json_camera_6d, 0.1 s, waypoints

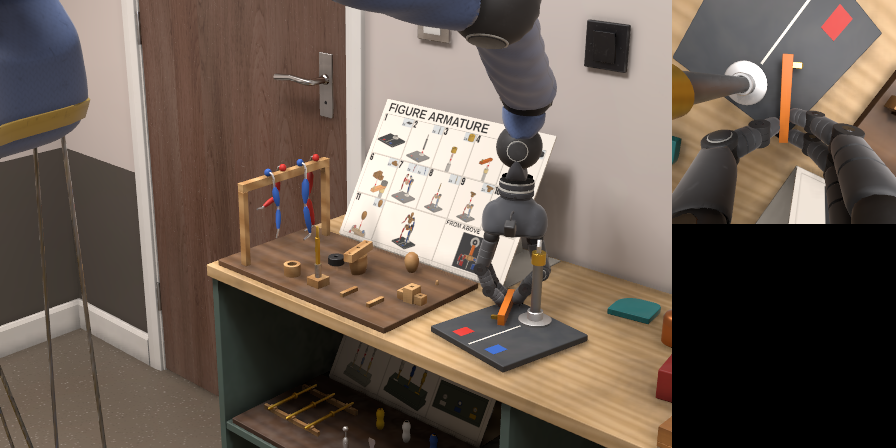R 305 120 1902, -1 95 31, -95 -11 30, 8, tips 0 -16 176, 15 14 178, -15 15 178. Base. Camera 825, -1 -94 -35
{"arm": {"position": [0.305, 0.120, 1.902], "rotation": [-0.321, 0.287, -0.903, -0.947, -0.108, 0.303], "gripper": 0.008, "thumb": [0.000, -0.016, 0.176], "index": [0.015, 0.014, 0.178], "middle": [-0.015, 0.015, 0.178]}, "base": [0.000, 0.000, 0.000]}

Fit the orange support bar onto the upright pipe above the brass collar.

{"arm": {"position": [0.303, 0.113, 1.920], "rotation": [-0.316, 0.283, -0.905, -0.949, -0.100, 0.300], "gripper": 0.000, "thumb": [0.000, -0.009, 0.174], "index": [0.015, 0.009, 0.176], "middle": [-0.015, 0.010, 0.176]}, "base": [0.000, 0.000, 0.000]}
